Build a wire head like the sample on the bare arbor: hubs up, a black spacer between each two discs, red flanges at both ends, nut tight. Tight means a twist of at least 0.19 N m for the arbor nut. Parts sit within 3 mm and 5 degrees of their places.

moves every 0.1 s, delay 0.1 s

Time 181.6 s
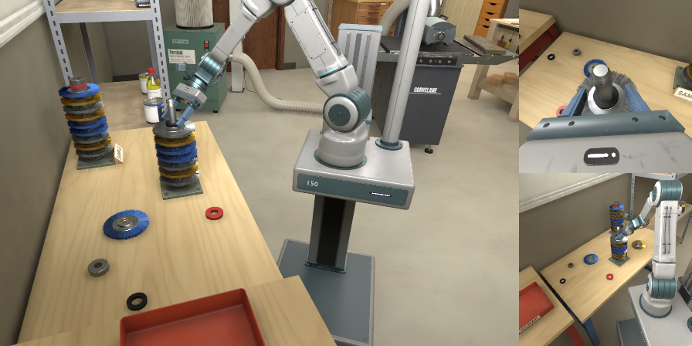C532 R429621523447564444427500569070e518522533

hold
R505498505
R510496512500502500500
R516493527500505500500e515494507
R518491538499507501500
R513493550499509501500
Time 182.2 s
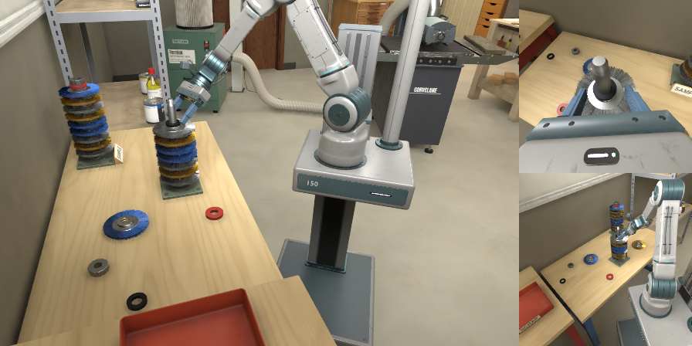C532 R432619528446564446429500571070e521520534

R505499555499511501500
R495511555500513500500
R489522552500514500500
R483531545500514500500
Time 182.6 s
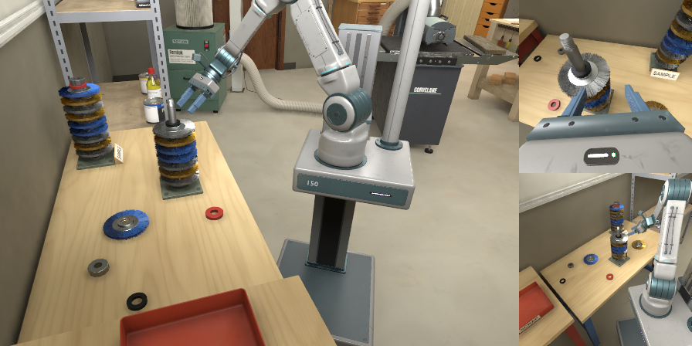C532 R435619549438563453441500580070e523522540

R480538539500514500500
R478543534500514500500e480530526
R477545530501514500500e480532525
R476546528501513499500
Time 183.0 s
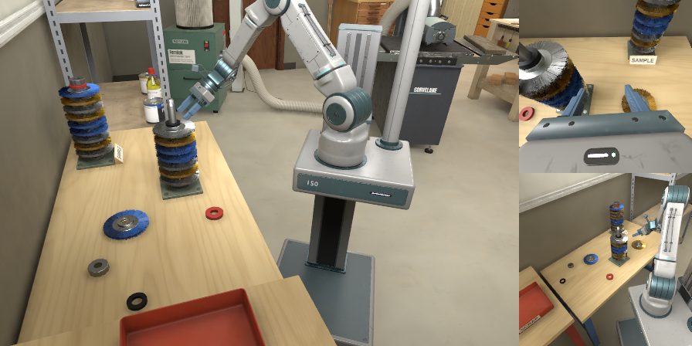C532 R427633565430563466457501590070e516532549

R476546527501513499500
R476546527501513499500
R477546528500513500500
R478544527500512500500
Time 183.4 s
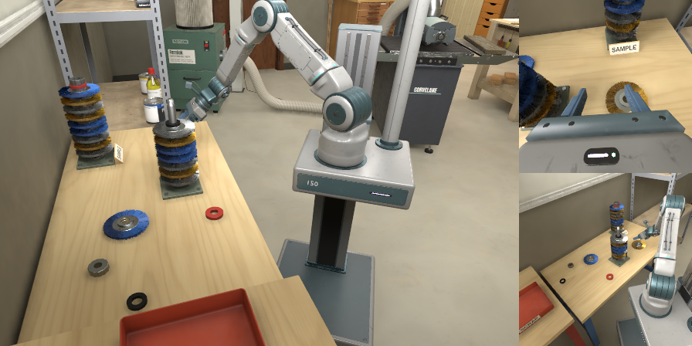C532 R419650575426564478471501596070e507546558

R481541526500511500500
R486530520501508500500
R491519513501505500500
R495508506
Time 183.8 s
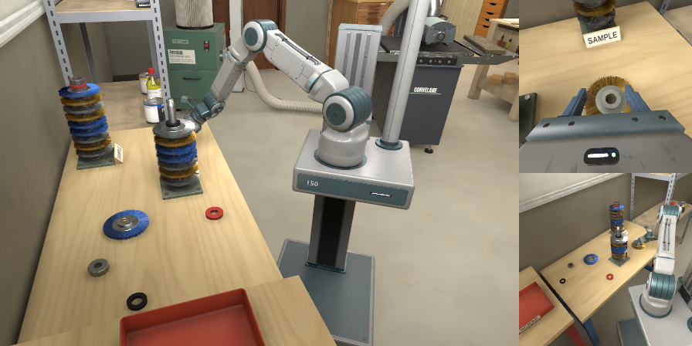C532 R410668587424564490488501599070e500562563

R498502501500501500500
R499500500
hold
hold
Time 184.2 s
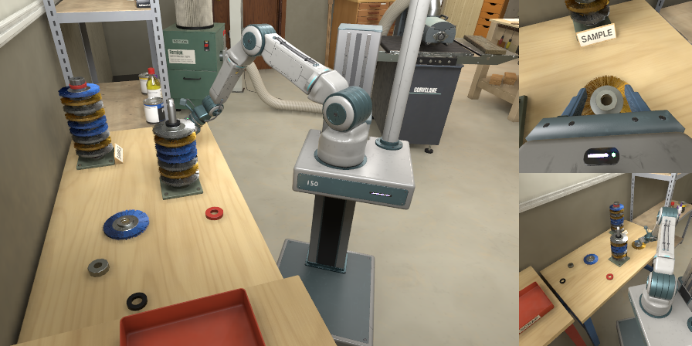C532 R409670589424564492490501600070e499564563

R500509499
R500518499
R500521499
R500517499
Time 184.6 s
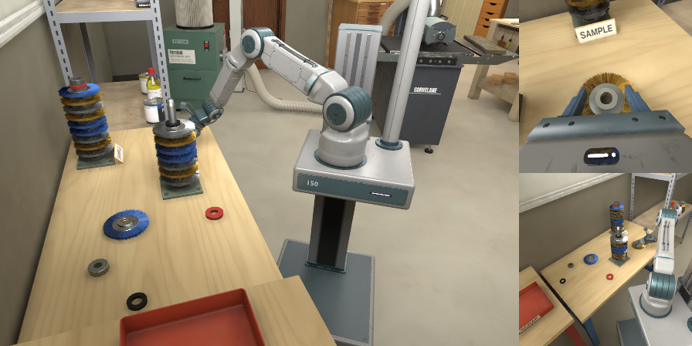C532 R409675589424564492490501600070e498567564

R501510499
R500506500
R500502501
hold
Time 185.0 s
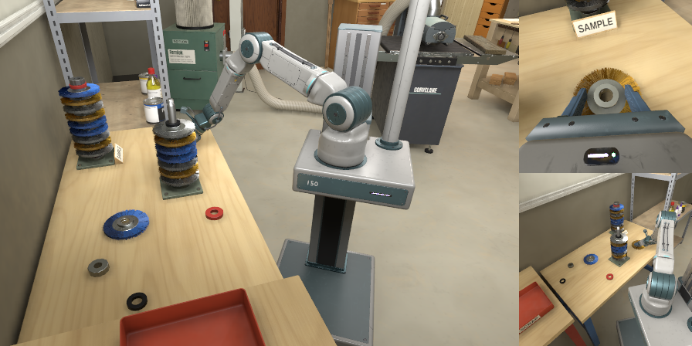C532 R409679588424564492490501600070e497570565

hold
R500499500500500500460
hold
hold
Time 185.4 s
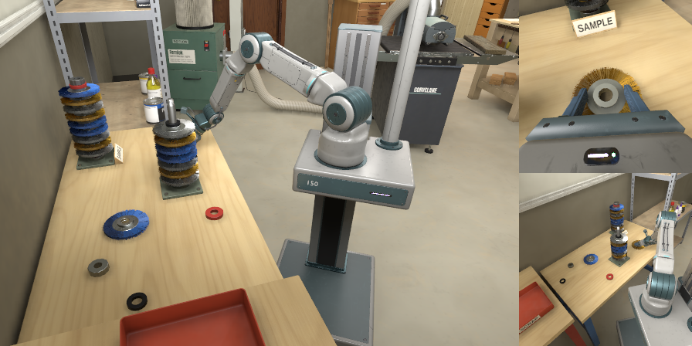C532 R409679589424564492490501600052e497571565

hold
R500499499500500500490
R500493497500499500490
R501485493500498500490
R502469488500497500500
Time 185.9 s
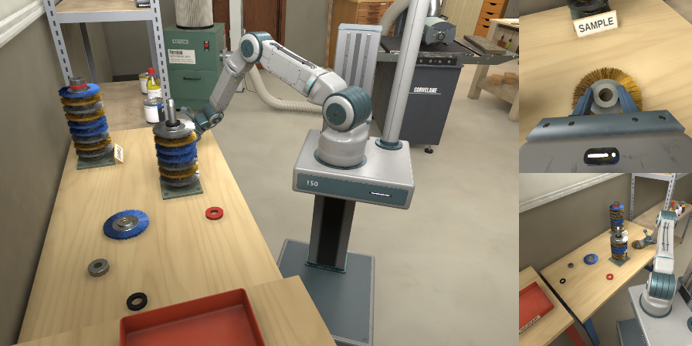C532 R409678588424565491489501599046e497570564

R504456483500496500500
R504446481500494501500
R505445479500494500500e516457484
R506445479500494500500
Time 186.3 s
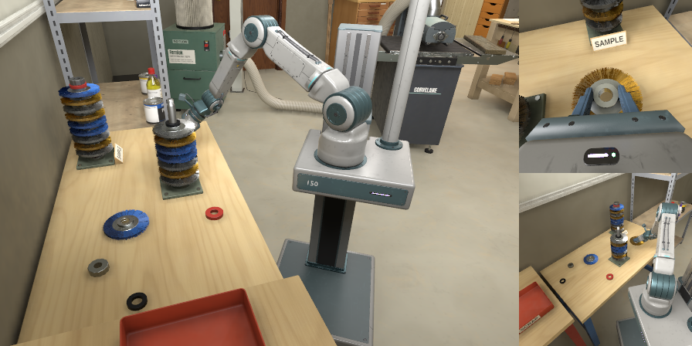C532 R411660581425564487483501599046e501557560

R506444478500494500500
R507444477500494501500
R506445476500495501500
R507446476500495500500
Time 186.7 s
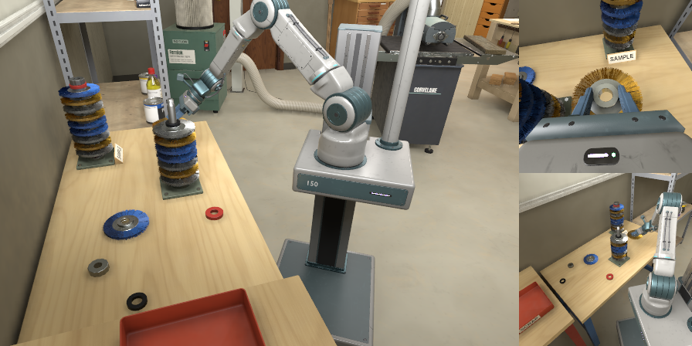C532 R413639572426565481475500597046e507540552

R508446477500495500500
R508445476500496501500
R508445476500496501500
R508446475500496501500
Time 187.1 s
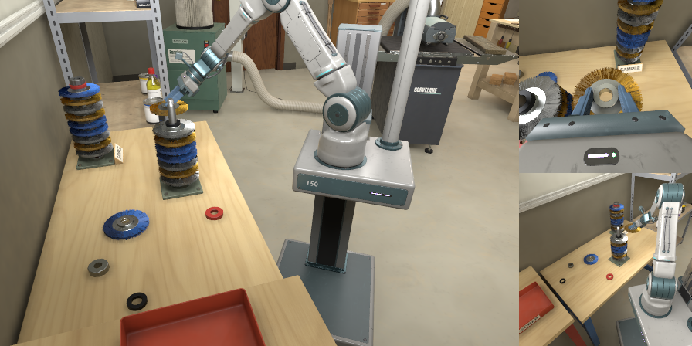C532 R416618562427564477470500595046e515527541

R509448475499495501500
R510450470499495501500
R512454466500495500500
R514465457500494500500
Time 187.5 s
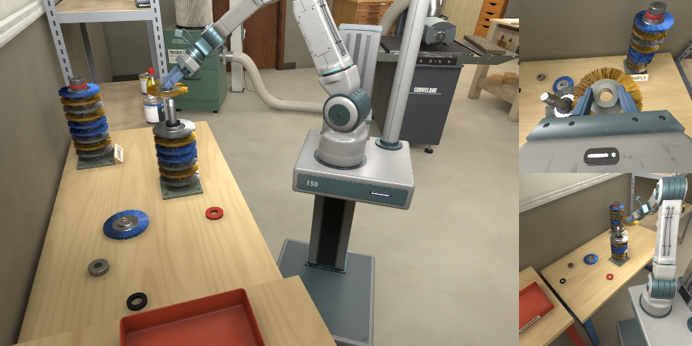C532 R420598551428564471463501593046e525517530

R516477452500494500500
R516492449500494500500
R515502451500494500500
R511508463500495500500
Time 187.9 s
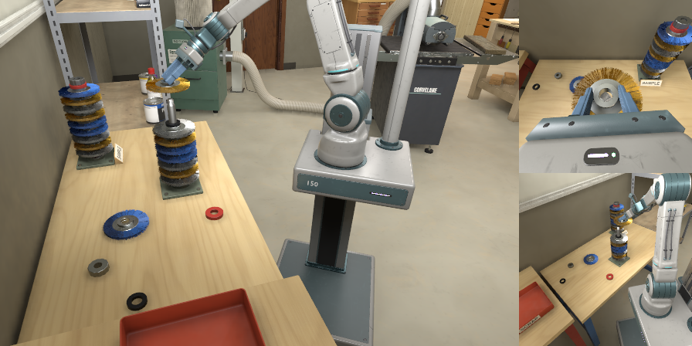C532 R426591532431564466456500590046e535511520

R507507477500496500500
R504504489
hold
hold
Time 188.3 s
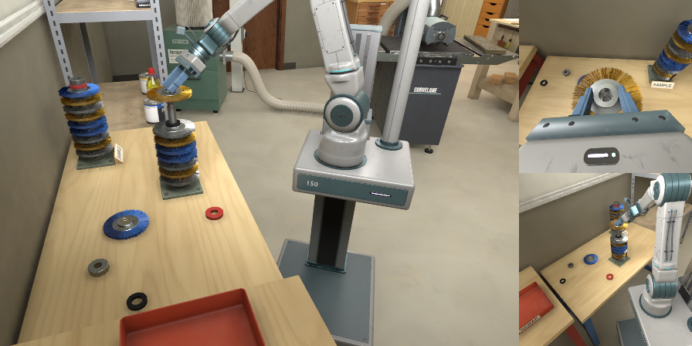C532 R429593523433564463452500588046e537509517

hold
hold
R500503500e499501505
R499507500
R499511500
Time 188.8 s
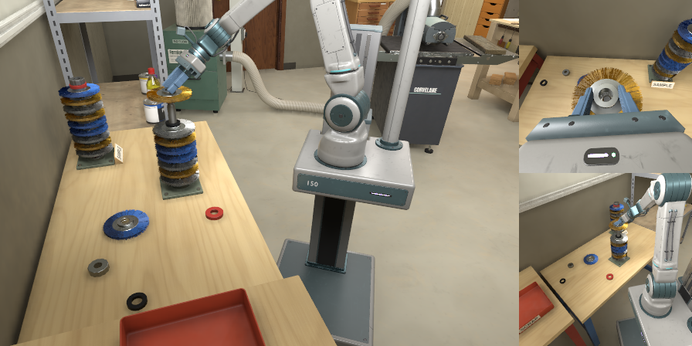C532 R429594523433564463452500588046e537509517

R500513500
R501516499
R501519500
R500524500
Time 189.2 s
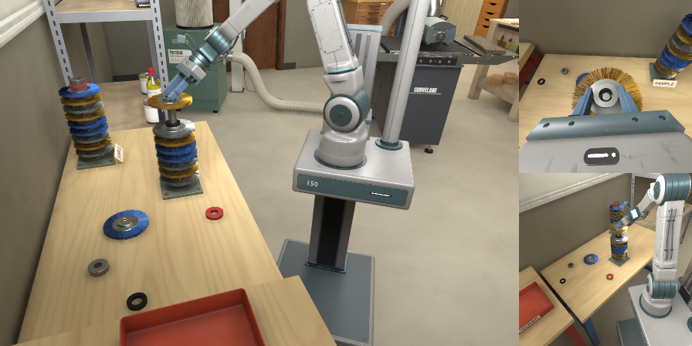C532 R429599523433564463452500588046e535511519

R500527501
R500529500500500500490
R499529499500500499490
R499520499500500500490
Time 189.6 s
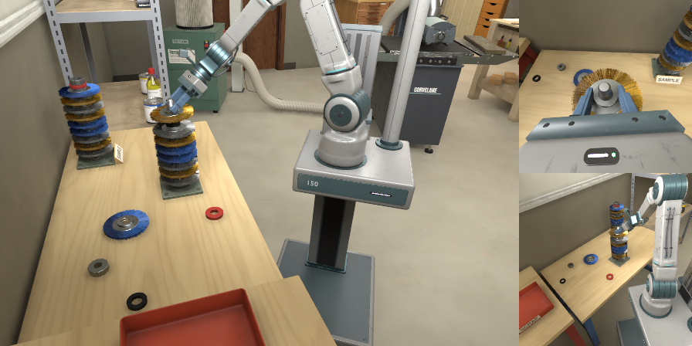C532 R429611524433564463452500588044e529513523

R499514499500500500526
R499507499
hold
hold
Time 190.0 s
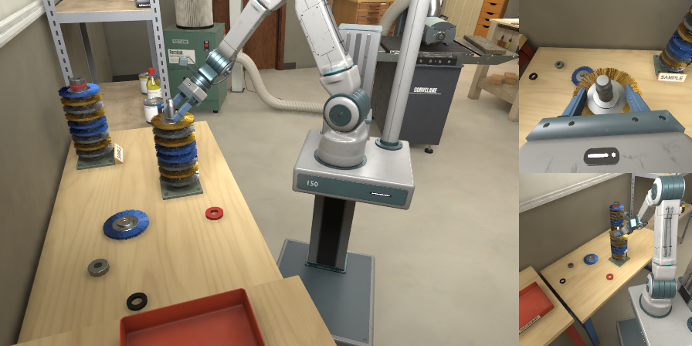C532 R428616523433564463452500588070e526515525

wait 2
R507498504500501500500
R515496506
R530490502499501501500
R540487492499500502500
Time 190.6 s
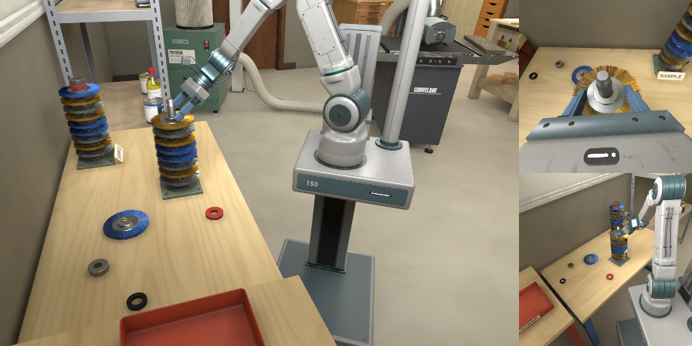C532 R430616524433564464453500588070e528514524

R539486474499498502500
R530490457500496501500
R517497444500495500500
R508503441500494499500
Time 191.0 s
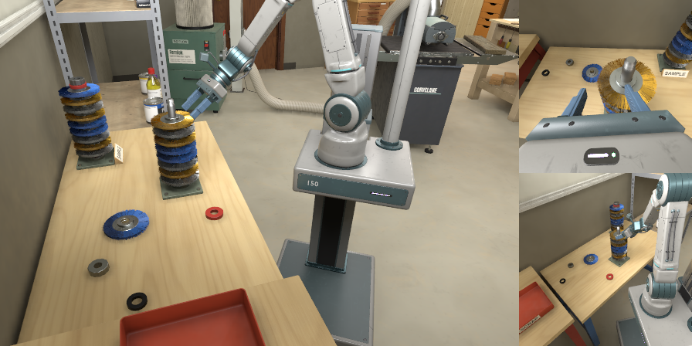C532 R445610516432562462451500587070e540509517

R499510441500493499500
R493515442500492499500e483505498
R490520443501492499500e474508501
R488522445501493499500
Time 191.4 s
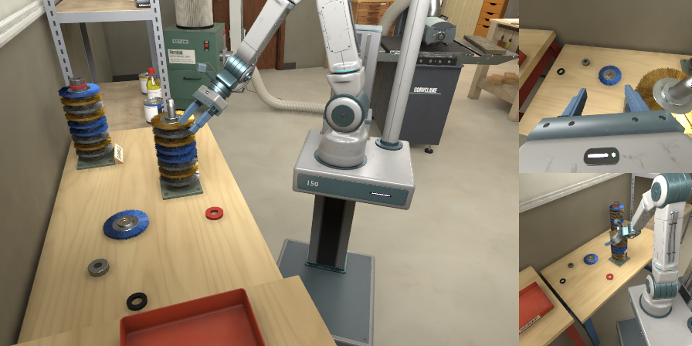C532 R446614492436563456443500582070e539508512

R487525446501493499500
R486527447501493499500
R487528449501493499500
R487529449501493499500
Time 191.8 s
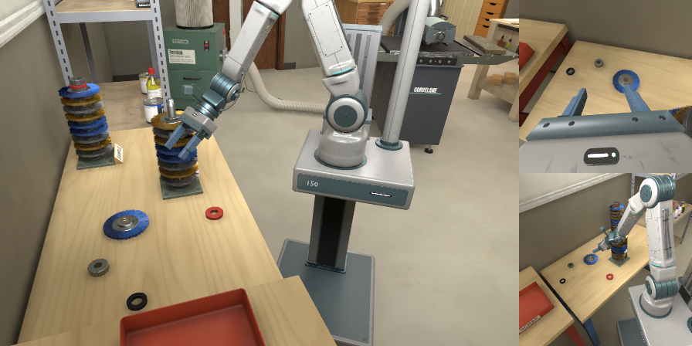C532 R441623470442565451435500576070e524514511

R488530450500494499500
R489531450500494499500
R490532451501495500500e466526474
R490533451501495500500e468528471
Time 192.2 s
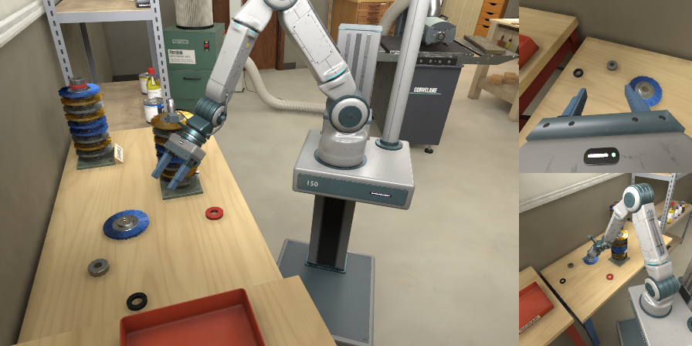C532 R436635450448566446429501570070e509522502

R491533451500496500500
R491532451499496500500
R493532451500496500500
R492533452500497501500
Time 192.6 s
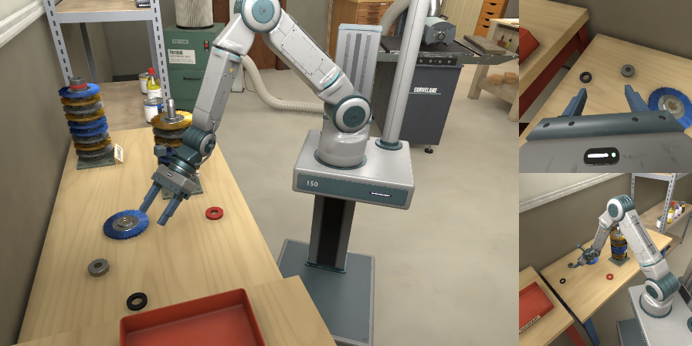C532 R433647433451566444425500566070e497534490

R493533451499497501500
R494533451499498501500e485537465
R494532453499498501500
R494530456499498501500
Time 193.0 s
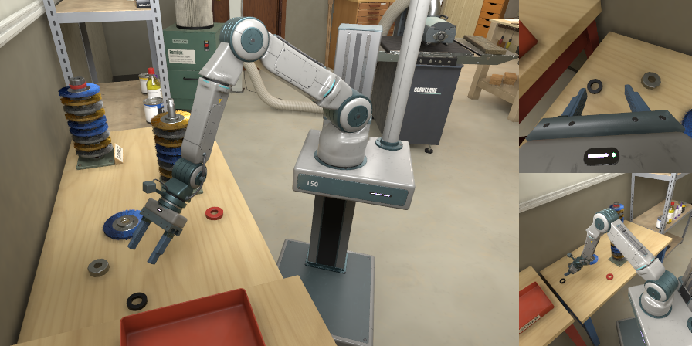C532 R429662410453566441422500562070e490548475

R496523467499499501500
R497514479
R499506491
hold
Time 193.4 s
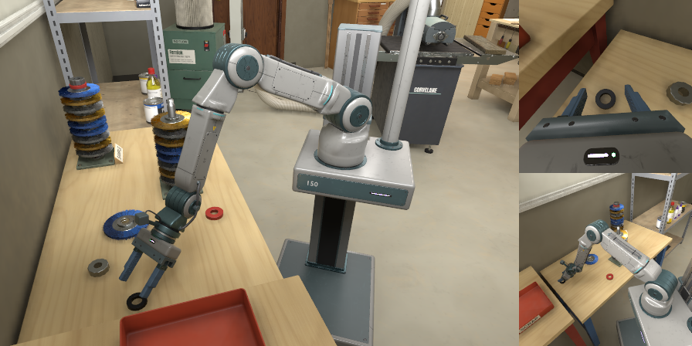C532 R428672397454565439421500561070e488560464

hold
hold
hold
R500510500
R500519500
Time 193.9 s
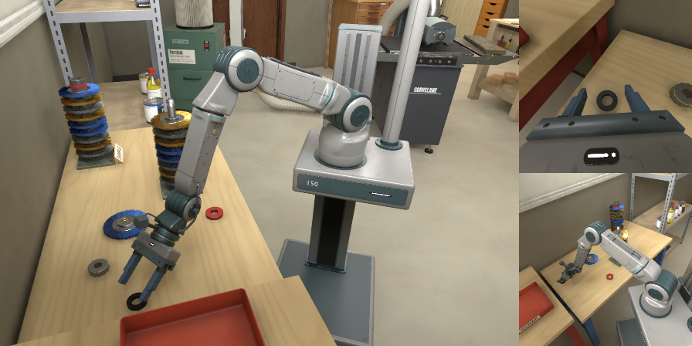C532 R427672396454564439421500561070e488560464

R500523500
R499517500
R500511500
R500507500
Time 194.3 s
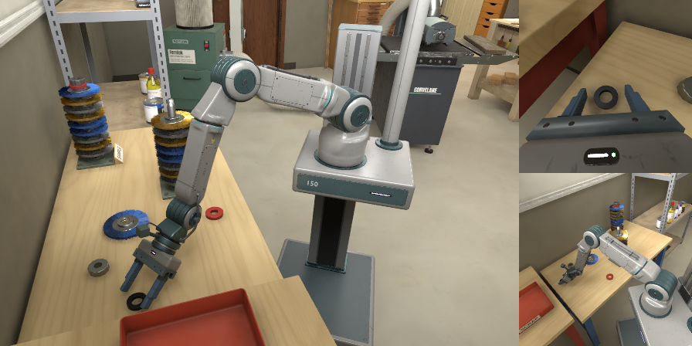C532 R427680396454564439421500561070e486566462

hold
hold
hold
R500499499500500500460
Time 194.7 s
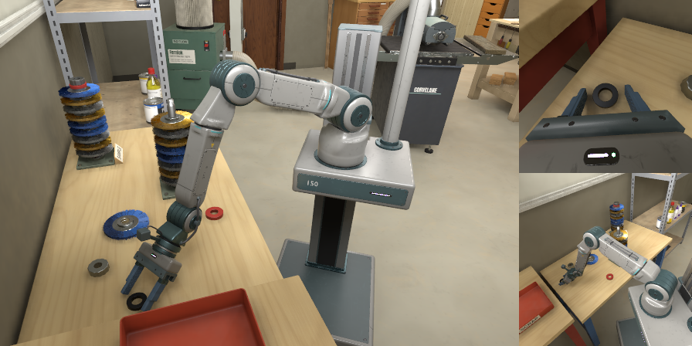C532 R427682396454564439421500561070e486568461

hold
hold
hold
hold
hold
